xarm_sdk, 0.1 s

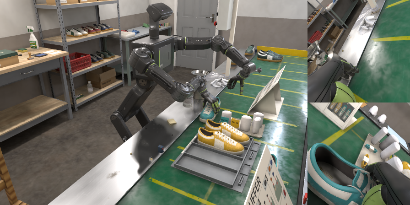R 401 112 44, -1 1 -100, 100 1 -1, 77, tips 16 2 125, 21 93 126, 4 94 125, -13 95 122, -27 92 108. L 517 307 142, -3 -2 -100, 76 -65 0, 94, tips 15 7 124, 21 -101 126, 4 -101 125, -13 -102 121, -28 -99 105. Base. Camera 865 -1404 837, -47 77 -43, 86 51 -1
right.set_servo_cartesian([400.7, 112.3, 44.1, -179.3, -0.6, 90.6])
right.set_gripper_position(678)
right.move_thumb(15.7, 1.8, 124.6)
right.move_index(21.0, 92.6, 125.5)
right.move_middle(3.8, 94.0, 125.4)
right.move_ring(-12.7, 94.6, 121.5)
right.move_little(-27.4, 91.5, 108.4)
left.set_servo_cartesian([517.1, 307.2, 142.4, -179.7, 1.9, 49.7])
left.set_gripper_position(830)
left.move_thumb(15.0, 7.4, 123.9)
left.move_index(20.8, -101.4, 125.6)
left.move_middle(3.7, -101.3, 125.4)
left.move_ring(-12.9, -101.6, 121.3)
left.move_little(-27.7, -99.0, 104.7)
base.move(0.0, 0.0, 0.0)

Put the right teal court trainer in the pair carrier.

right.set_servo_cartesian([402.6, 112.2, 65.5, -179.5, -0.6, 90.5])
right.set_gripper_position(549)
right.move_thumb(17.6, 48.8, 115.7)
right.move_index(20.7, 68.8, 124.6)
right.move_middle(3.9, 80.2, 124.4)
right.move_ring(-11.8, 88.7, 121.6)
right.move_little(-27.4, 89.7, 109.3)
left.set_servo_cartesian([517.4, 307.3, 142.3, -179.8, 1.9, 49.7])
left.set_gripper_position(832)
left.move_thumb(15.0, 7.5, 123.9)
left.move_index(20.3, -101.1, 125.4)
left.move_middle(3.7, -102.3, 125.4)
left.move_ring(-12.8, -101.2, 122.1)
base.move(0.1, 0.0, 0.0)
